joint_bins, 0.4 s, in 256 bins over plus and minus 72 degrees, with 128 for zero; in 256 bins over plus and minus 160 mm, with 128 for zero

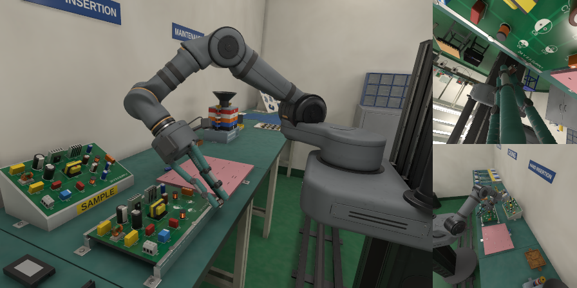R joints 31 -68 51 82 -8 105 -83, 334 183 69, -71 0 -70, 68 -23 -69, 19. Torso joints 660. Base. Camera 152 669 353, 36 -89 -28, -92 -39 5

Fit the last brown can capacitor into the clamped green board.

120 135 137 119 127 132 107 33 128 128 128 128
